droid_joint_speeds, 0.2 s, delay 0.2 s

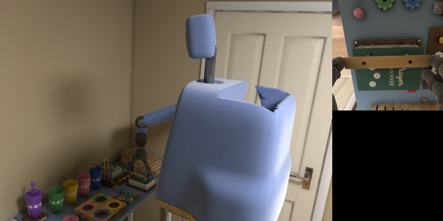R joints 72 61 -98 97 -67 -11 128, 682 -480 102, 0 2 -100, 100 -7 0, 142, tips 0 -86 177, 15 81 178, -15 77 179. Torso joints 922. Base. Camera -346 992 1034, 48 -84 -26, -86 -51 6

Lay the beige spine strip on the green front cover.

[-0.04, -0.04, 0.00, -0.05, 0.04, -0.01, -0.02, 0.17, 0.000, 0.000, 0.000, 0.000, -0.005, 0.000, 0.000, 0.000, 0.000, 0.000, 0.000, 0.000, 0.00]
